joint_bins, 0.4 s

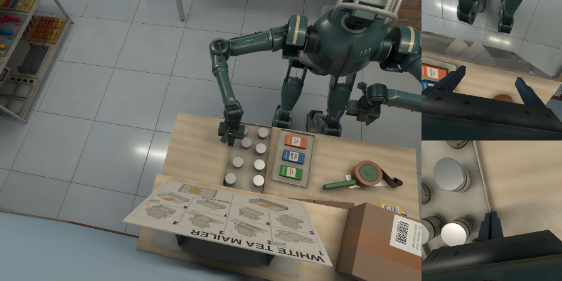R joints 87 73 -91 97 -97 73 26, 496 -410 18, 26 0 -96, 0 -100 0, 3. L joints 100 32 -81 120 -76 98 -91, 343 83 128, 0 0 -100, 0 100 0, 110. Torso joints 244. Base. Camera 942 -327 1228, -34 -14 -93, -20 98 -7

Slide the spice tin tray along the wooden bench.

128 127 128 128 127 128 130 39 128 128 128 128 128 128 128 255 128 128 128 128
